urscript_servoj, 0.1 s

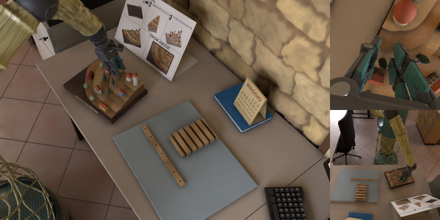R joints 119 -14 29 87 -59 -41 135, 778 122 96, 23 -18 -96, -86 -50 -11, 25. Torso joints 649. Base. Camera 427 -886 1217, 30 51 -81, 86 -51 0
servoj([2.0793, -0.2483, 0.5092, 1.5258, -1.0279, -0.7075, 2.3621])
rq_move(199)
set_torso([0.649])
set_base([0.000, 0.000, 0.0000])

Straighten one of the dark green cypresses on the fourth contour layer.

servoj([2.0753, -0.2521, 0.5056, 1.5233, -1.0291, -0.7031, 2.3644])
